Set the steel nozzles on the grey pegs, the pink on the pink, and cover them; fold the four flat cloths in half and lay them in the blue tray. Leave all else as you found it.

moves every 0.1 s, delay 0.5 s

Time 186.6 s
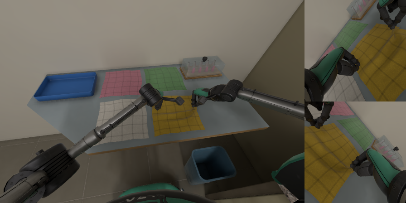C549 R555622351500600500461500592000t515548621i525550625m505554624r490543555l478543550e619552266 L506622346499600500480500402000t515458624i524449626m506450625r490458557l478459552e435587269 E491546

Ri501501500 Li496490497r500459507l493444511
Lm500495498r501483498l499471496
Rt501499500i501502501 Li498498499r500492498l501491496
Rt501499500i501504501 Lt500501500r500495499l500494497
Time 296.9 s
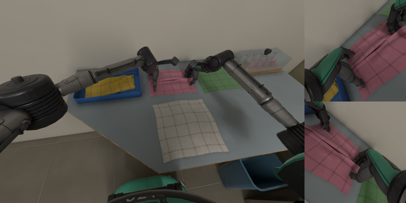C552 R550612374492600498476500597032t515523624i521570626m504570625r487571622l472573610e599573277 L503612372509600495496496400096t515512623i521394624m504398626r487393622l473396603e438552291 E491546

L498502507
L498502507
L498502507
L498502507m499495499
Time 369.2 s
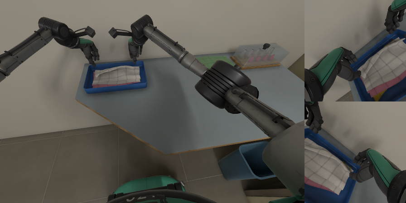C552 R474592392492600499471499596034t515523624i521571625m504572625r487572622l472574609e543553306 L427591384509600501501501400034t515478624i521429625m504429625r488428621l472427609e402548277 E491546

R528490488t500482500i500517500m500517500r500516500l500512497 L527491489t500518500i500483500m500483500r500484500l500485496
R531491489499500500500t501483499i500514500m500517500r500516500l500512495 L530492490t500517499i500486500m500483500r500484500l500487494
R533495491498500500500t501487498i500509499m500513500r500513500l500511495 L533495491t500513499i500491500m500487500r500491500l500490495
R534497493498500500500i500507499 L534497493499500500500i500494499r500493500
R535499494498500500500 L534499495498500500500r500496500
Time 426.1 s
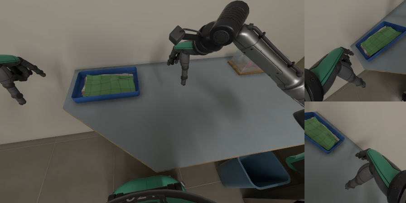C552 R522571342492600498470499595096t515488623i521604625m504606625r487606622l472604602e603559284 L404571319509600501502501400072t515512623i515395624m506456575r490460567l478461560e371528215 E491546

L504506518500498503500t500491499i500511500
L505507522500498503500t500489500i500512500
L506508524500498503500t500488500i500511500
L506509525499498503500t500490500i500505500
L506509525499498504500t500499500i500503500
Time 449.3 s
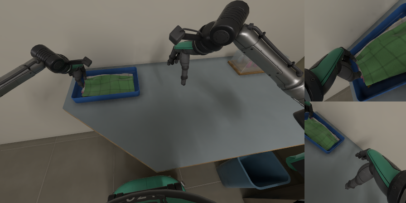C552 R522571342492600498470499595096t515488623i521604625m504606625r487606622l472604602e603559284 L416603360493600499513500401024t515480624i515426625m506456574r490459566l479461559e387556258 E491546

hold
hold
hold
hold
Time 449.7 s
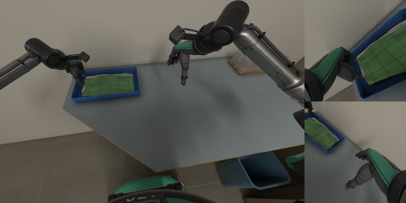C552 R522571342492600498470499595096t515488623i521604625m504606625r487606622l472604602e603559284 L416598359493600499513500401025t515481624i515426625m506456574r490459566l479461559e386554258 E491546

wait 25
L500502504t500497500i500502500
L500505508t501493499i501507499m500500499r500500499l500500499
L500508510t500498500i500502500m500501500r500501500l500500501
L501508510t500495499i500505499m500500499r500500499l501500500
L501507509t500502500i500499500m500500501r500500501l501500501
L500507508i500499500
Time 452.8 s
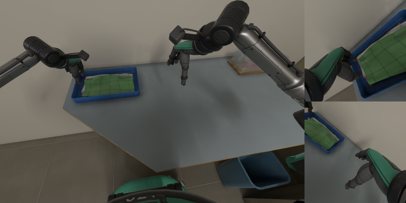C552 R522571342492600498470499595096t515488623i521604625m504606625r487606622l472604602e603559284 L416598360493600499513500401024t515480624i515426625m506456574r490459566l479461559e387554259 E491546

L500507506
L500507503
L500507501
L500507500
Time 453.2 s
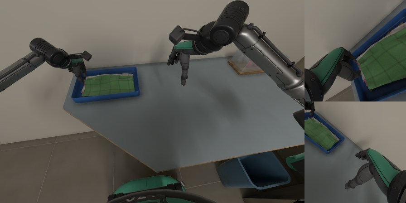C552 R522571342492600498470499595096t515488623i521604625m504606625r487606622l472604602e603559284 L416600363493600499513500401017t515475624i515431625m506457573r490460565l479461559e389555261 E491546

L500507500
L500506500
L500504500
hold
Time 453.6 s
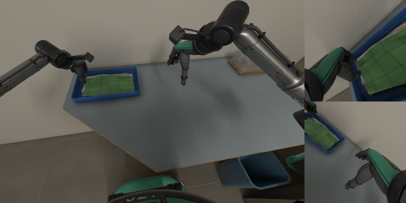C552 R522571342492600498470499595096t515488623i521604625m504606625r487606622l472604602e603559284 L416603366493600499513500401020t515478624i515429625m506457574r490460566l479461560e391556263 E491546

hold
Lt500498500i500501500
hold
Lt500494499i500506499m500500498r500500498l500500498
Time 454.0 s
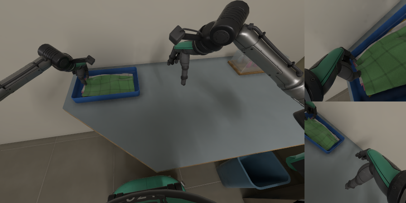C552 R522571342492600498470499595096t515488623i521604625m504606625r487606622l472604602e603559284 L416606366493600499513500401020t515478624i515429625m506457574r490460566l479461560e391557263 E491546

Lt500498500i500503500m500499500r499500500l500500499
Lt500498500i500502500r500500499
Lt499501501i499499501m500500501r500500501l500500501
Lt500499500i500501500
Lt500494499i500507499m500500498r500500498l500499499
Lt500501500i500501500m500500501r500500501l500499500
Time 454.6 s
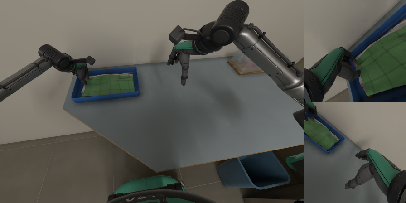C552 R522571342492600498470499595096t515488623i521604625m504606625r487606622l472604602e603559284 L416606366493600499513500401015t515474624i515432625m506457573r490460565l479461559e391558263 E491546

Lt500497500i500503500m500499500r499500500
Lt500501501i500499501m500500501r500500501l500501501
Lt500499500i500503500
Lt501494499i501508498m500500498r500500498l501500498
Lt500499500i500501500m500500501r500500501l501500500
Lt500497499i500502499m499500500r500499500
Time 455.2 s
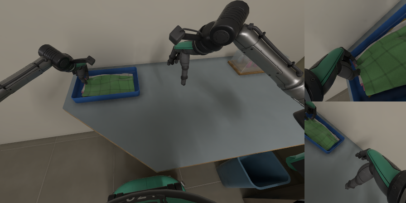C552 R522571342492600498470499595096t515488623i521604625m504606625r487606622l472604602e603559284 L416606366493600499513500401012t515472624i515434625m506457574r490460566l479460559e391558263 E491546

Lt499501501i499498501m500500501r500500501l500500501
Lt500499500i500501500
Lt500495499i500505499m500500498r500500498l500500498
Lt500497500i500502500m500500501r500500501l501500500
Lt499498501i500502501m500500501r500500501l500500501
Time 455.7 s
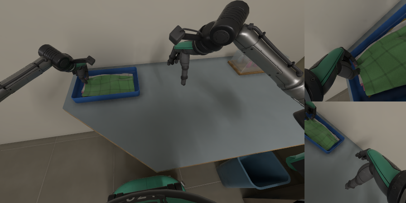C552 R522571342492600498470499595096t515488623i521604625m504606625r487606622l472604602e603559284 L416606366493600499513500401006t516469624i516438625m506456574r490460566l479461559e391558263 E491546

Lt499499501i500501501r500500501l500500501
Lt500497500i501504500
Lt500495500i500505500
Lt500495500i500505500
Lt500496500i501505500
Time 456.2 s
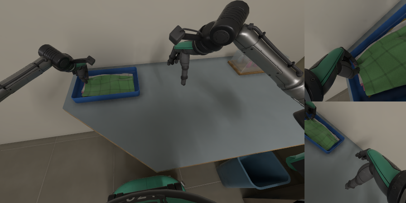C552 R522571342492600498470499595096t515488623i521604625m504606625r487606622l472604602e603559284 L416606366493600499513500401002t515465624i516441625m506457574r490460566l479461559e391558263 E491546

Lt500495500i501506499
Lt500494500i501507498
Lt500493499
Lt501495498i501505498
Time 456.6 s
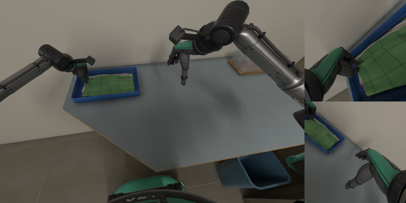C552 R522571342492600498470499595096t515488623i521604625m504606625r487606622l472604602e603559284 L416606366493600499513500401000t515461624i516445626m506456574r490460566l479461560e391558263 E491546

Lt501491497i502510497m500500498r500500499l500500499
Lt501487495i502515495m500500497r500500497l501500497
Lt501485495i502516495m500500497
Lm500500497r500500497l501499497
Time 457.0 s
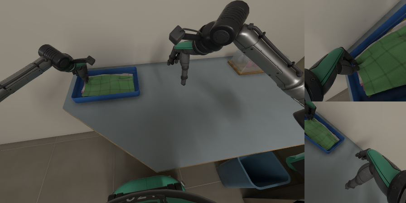C552 R522571342492600498470499595096t515488623i521604625m504606625r487606622l472604602e603559284 L416606366493600499513500401000t515460626i516446626m506456574r490460566l479461560e391558263 E491546

Lm500500497r500500497l501500497
Lm500500497r500500497l500500498
Lm500500497r500500497l500500498
Lm500500497r500500497l500500498
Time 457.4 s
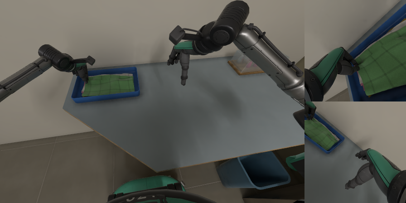C552 R522571342492600498470499595096t515488623i521604625m504606625r487606622l472604602e603559284 L416606366493600499513500401000t515461626i516448626m506456572r490460564l479461557e391558263 E491546

Lm500500497l500499498
Lm500500497r500499498l500499498
hold
Lm500499498r500499499l500499499
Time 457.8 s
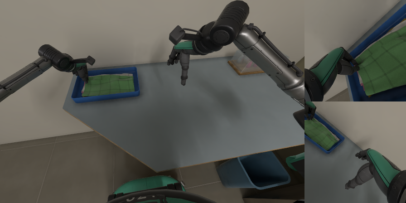C552 R522571342492600498470499595096t515488623i521604625m504606625r487606622l472604602e603559284 L416606366493600499513500401000t515461625i516447626m506456568r490460560l479461554e391558263 E491546

Lr499499499
Ll500499499
Lr500499499
Lr500499499
Lr500498499
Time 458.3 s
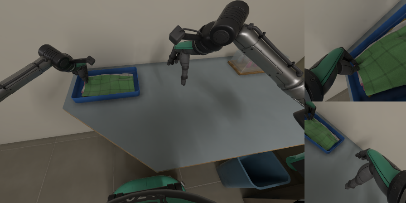C552 R522571342492600498470499595096t515488623i521604625m504606625r487606622l472604602e603559284 L416606366493600499513500401000t515461625i516447626m506456564r490459557l478459552e391558263 E491546

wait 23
L500500501
L500499502
L500499503
L499499503
L499499503
hold
L500499502
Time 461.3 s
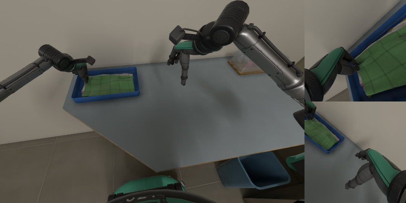C552 R522571342492600498470499595096t515488623i521604625m504606625r487606622l472604602e603559284 L416606366493600499513500401000t515461625i516447626m506455563r490457556l478458551e391558263 E491546

hold
L500499501
hold
hold
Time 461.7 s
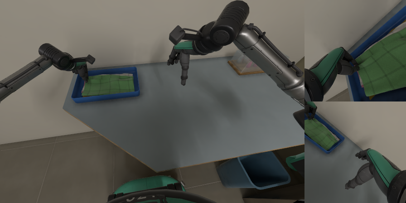C552 R522571342492600498470499595096t515488623i521604625m504606625r487606622l472604602e603559284 L416606367493600499513500401000t515461625i516447626m506455563r490457556l478458551e392557264 E491546

L500500500
hold
hold
hold
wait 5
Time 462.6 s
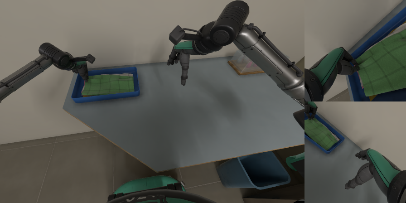C552 R522571342492600498470499595096t515488623i521604625m504606625r487606622l472604602e603559284 L416606368493600499513500401000t515461625i516447626m506455563r490457556l478458551e392557264 E491546

L500498500
L500497500
L501495500
L501495499e498495501
L501493499
L500493499
L500492499
L500493499
L501492499
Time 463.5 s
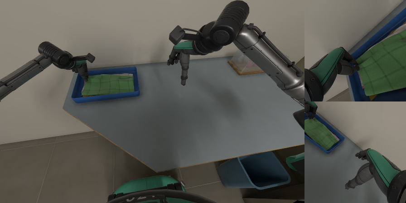C552 R522571342492600498470499595096t515488623i521604625m504606625r487606622l472604602e603559284 L416605368493600499513500401000t515461625i516447626m506455563r490457556l478458551e392557264 E491546

L501493499
L500493500
L500495500
hold
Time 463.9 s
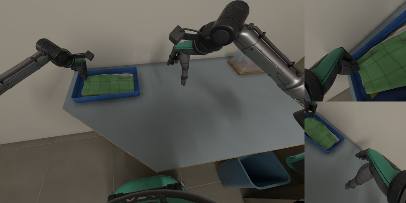C552 R522571342492600498470499595096t515488623i521604625m504606625r487606622l472604602e603559284 L416602367493600499513500401000t515461625i516447626m506455563r490457556l478458551e391555264 E491546

L500498499
hold
hold
hold
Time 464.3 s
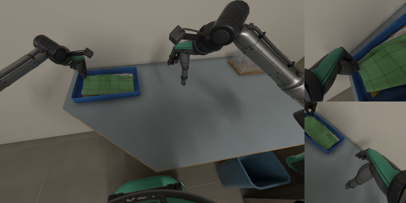C552 R522571342492600498470499595096t515488623i521604625m504606625r487606622l472604602e603559284 L416599367493600499513500401000t515461625i516447626m506455563r490457556l478458551e391555264 E491546

hold
hold
hold
hold
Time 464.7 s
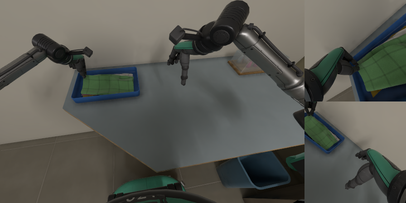C552 R522571342492600498470499595096t515488623i521604625m504606625r487606622l472604602e603559284 L416599367493600499513500401000t515461625i516447626m506455563r490457556l478458551e391554264 E491546

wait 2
L500500501
L500501502
L500503504
L499505504
L499507505
L499507505
L499507503
L499507501
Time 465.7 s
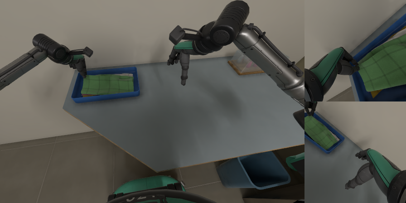C552 R522571342492600498470499595096t515488623i521604625m504606625r487606622l472604602e603559284 L416599368493600499513500401000t515461625i516447626m506455563r490457556l478458551e391555265 E491546

L500507499
L500506498
L501505497
L500505496
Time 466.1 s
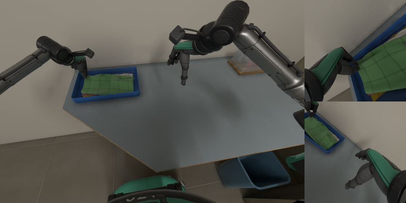C552 R522571342492600498470499595096t515488623i521604625m504606625r487606622l472604602e603559284 L416602370493600499513500401000t515461625i516447626m506455563r490457556l478458551e393555266 E491546

L501504496
L500503496
L501501497
hold
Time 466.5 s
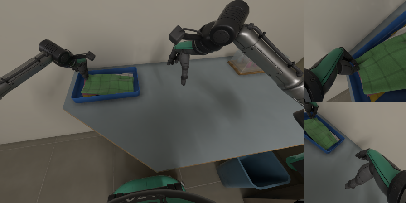C552 R522571342492600498470499595096t515488623i521604625m504606625r487606622l472604602e603559284 L416605369493600499513500401000t515461625i516447626m506455563r490457556l478458551e393557265 E491546

L501500499
L500500499
hold
hold
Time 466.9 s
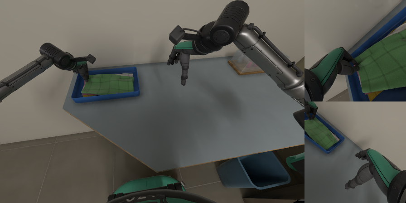C552 R522571342492600498470499595096t515488623i521604625m504606625r487606622l472604602e603559284 L416606368493600499513500401000t515461625i516447626m506455563r490457556l478458551e392557265 E491546

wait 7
L500500501
L500500503t501485495
L499499504t501490496i502510496m500500502r500501502l500501501
L499498505t501495498i501504499m500500506r500503506l501502506
L499497505t500504499i499494499m500501510r500502508l500501506
L500497505t500500499i500498499m500501508r500501507l501501506
L500497504t500505499i499492499m500501505l500501504
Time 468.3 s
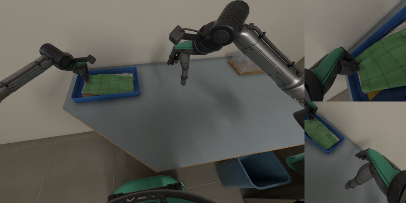C552 R522571342492600498470499595096t515488623i521604625m504606625r487606622l472604602e603559284 L416606368493600499513500401000t515461625i516447626m506455563r490457556l478458551e392557264 E491546

L500496503t500502500i499496500m500500502r500500502
L499495502t500507500i499492500l500500501
L499494502t500504500i499497500
L500492501t500509500i499492500
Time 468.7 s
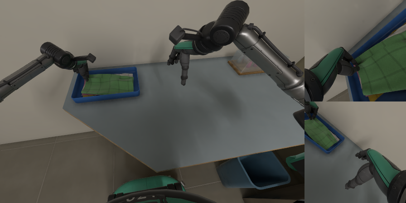C552 R522571342492600498470499595096t515488623i521604625m504606625r487606622l472604602e603559284 L416606370493600499513500401000t515462625i516446625m506456571r490459563l478460556e394557266 E491546

L500490500t500503500i500497500
L500488498t500507500i500493500
L500487497t500503500i500497500
L501485497t500508500i499492500
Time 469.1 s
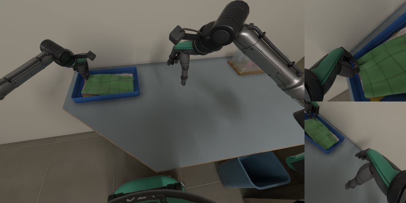C552 R522571342492600498470499595096t515488623i521604625m504606625r487606622l472604602e603559284 L416605371493600499513500401003t515466624i516440625m506456574r490459565l478461559e394556267 E491546

L501484496t500503500i499497500
L500484494t500507500i500493500
L500486494t500503500i500498500
L500489494t500508500i500493500
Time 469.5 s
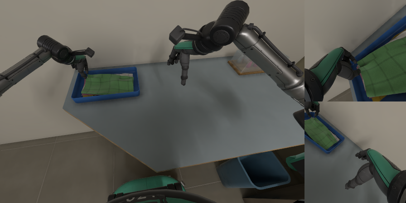C552 R522571342492600498470499595096t515488623i521604625m504606625r487606622l472604602e603559284 L416601371493600499513500401013t515473624i515434625m506456574r490459566l478461559e394555267 E491546

L501491495
hold
hold
hold
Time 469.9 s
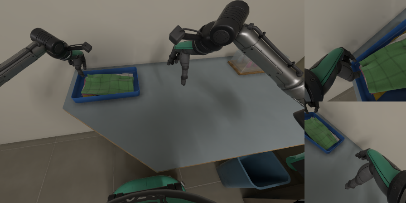C552 R522571342492600498470499595096t515488623i521604625m504606625r487606622l472604602e603559284 L416594369493600500513500401024t515480624i515426625m506456574r490459566l478461559e392553266 E491546

hold
hold
hold
hold
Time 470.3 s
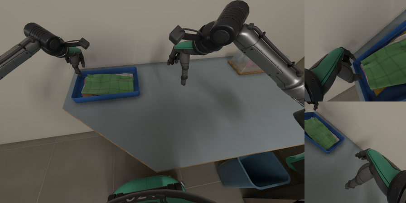C552 R522571342492600498470499595096t515488623i521604625m504606625r487606622l472604602e603559284 L416591368493600499513500401033t515487624i515420625m506456574r490459566l478461559e391553265 E491546

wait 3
L500500500t500497500i500501500e499496500
L500502500t501493500i501505500m500500499r500500499l501500499
L499504500t500497500i500502500m499500500r500501501l501500500
L499507500t500496500i500505500m499500500
L498508502t500496500i500504500m500500501r500500501
L498509502i500504500
L498511502t500496500i500504500
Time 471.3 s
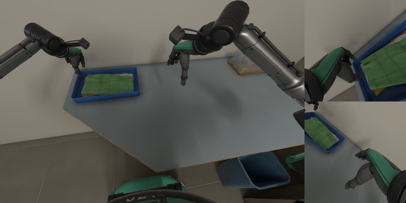C552 R522571342492600498470499595096t515488623i521604625m504606625r487606622l472604602e603559284 L416592368493600499513500401032t515485624i515421625m506456574r490459566l478461559e391552265 E491546

L498511502t500497500i500504500
L497512503t500496500i500504500
L497512503t500496500i500506500
L498512502t500496500i500504500
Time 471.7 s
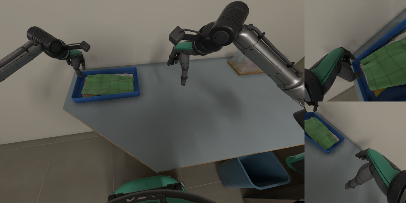C552 R522571342492600498470499595096t515488623i521604625m504606625r487606622l472604602e603559284 L415595368493600499513500401023t515479624i515427625m506456574r490460566l479461559e391553265 E491546

L499510501t500496500i500504500
L499509501t500496500i500504500
L499508500t500499500i500502500
L500507500t500496499i500504499m500500499r500500499
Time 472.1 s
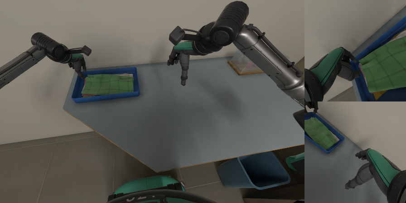C552 R522571342492600498470499595096t515488623i521604625m504606625r487606622l472604602e603559284 L414600369493600499513500401016t515475624i515432625m506456575r490460566l479461559e392555266 E491546

L500505500t500499500i500501500r500500499
L500503500t500498500i500502500
L500502500t500495499i500505499m500500498r500500498l500500498
Lt499500500i499500500m500500501r500500501l500500501
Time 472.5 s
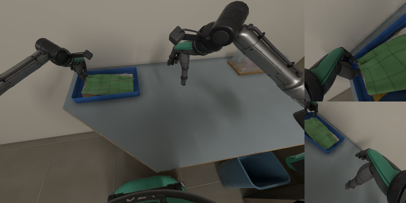C552 R522571342492600498470499595096t515488623i521604625m504606625r487606622l472604602e603559284 L414604370493600499513500401010t515471624i516436625m506456575r490460566l479461559e393556266 E491546

Lt500498500i500501500m500500501r500500501l500500501
Lt500502501i500497501
hold
hold
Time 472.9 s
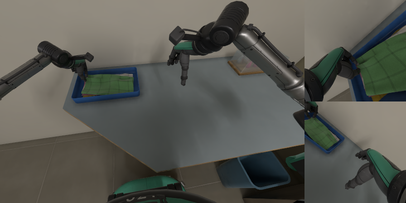C552 R522571342492600498470499595096t515488623i521604625m504606625r487606622l472604602e603559284 L414606370493600499513500401005t516468624i516439625m506456573r490460565l479461559e393557265 E491546

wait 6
L500500499t500498500i500502500
L500499498t500493498i500506498m500500499r500500498l500500499
L500499497t500495500i500505500m500500501r499500500l500501500
L500499497t500496500m500500501r500500501l500501500
L500499497i500502501r500500501l500500501
L501498498t500497500i501505500l500499500
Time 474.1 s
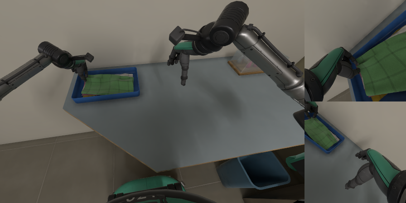C552 R522571342492600498470499595096t515488623i521604625m504606625r487606622l472604602e603559284 L414606370493600499513500401006t515468625i516438626m506456574r490460566l479461560e393557265 E491546

Lt500496500i501505500m500500499
L500499499i501505499
L500499499t500496500i501505499
Lt500495500i501505499
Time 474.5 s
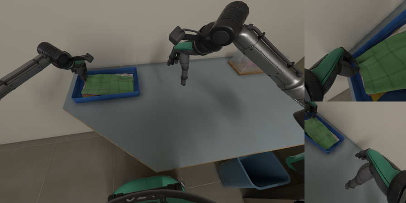C552 R522571342492600498470499595096t515488623i521604625m504606625r487606622l472604602e603559284 L414606369493600499513500401000t515462624i516443626m506456575r490460566l479461560e392557265 E491546

Lt499494500i500505499
Lt499494499i500506498
Lt500495498
Lt501489496i502511496m500500498r500500498l501500498
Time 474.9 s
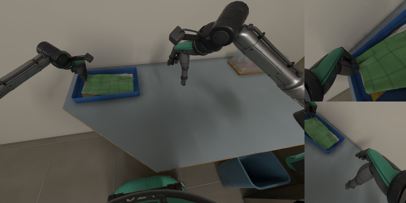C552 R522571342492600498470499595096t515488623i521604625m504606625r487606622l472604602e603559284 L414605368493600499513500401000t515460625i517447626m506456574r490460566l478461560e392557264 E491546

Lt502484495i503515495m500500497r500500497
Lm500500497r500500497l501500497
Lt502485495m500500497r500500497
Li500514494m500500497r500500497l501500498
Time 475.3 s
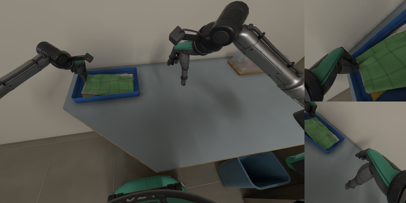C552 R522571342492600498470499595096t515488623i521604625m504606625r487606622l472604602e603559284 L414605368493600499513500401000t514459626i516447626m506456574r490460566l478461560e392557264 E491546

Lm500500497r500500497l500500498
Lm500500497r500500497l500500498
Lm500500497l500500498
Lm500500497r500499497l500499498
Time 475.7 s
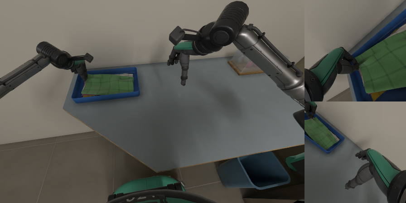C552 R522571342492600498470499595096t515488623i521604625m504606625r487606622l472604602e603559284 L414605368493600499513500401000t514458625i520449626m506456570r490460563l479461557e392557264 E491546

L500499500m500500497l500499498
L500498500m500499498l500499498
L500496500m500499498r500499499
L500495501l500499499
